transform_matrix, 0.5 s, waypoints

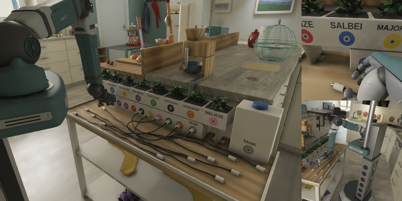R 360 477 41, -20 59 -78, 97 20 -9, 13, tips 17 28 106, 17 67 107, 6 43 74. Base. Camera 143 -571 504, 40 83 -39, 90 -44 -1
matrix: -0.106 0.974 -0.198 0.360 0.783 0.205 0.588 0.477 0.613 -0.092 -0.784 0.041; gripper: 0.013; thumb: 0.017 0.028 0.106; index: 0.017 0.067 0.107; middle: 0.006 0.043 0.074
base: 0.000 0.000 0.000

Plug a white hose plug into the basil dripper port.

matrix: -0.127 0.969 -0.213 0.359 0.780 0.230 0.582 0.506 0.613 -0.093 -0.784 -0.002; gripper: 0.014; middle: 0.006 0.044 0.074
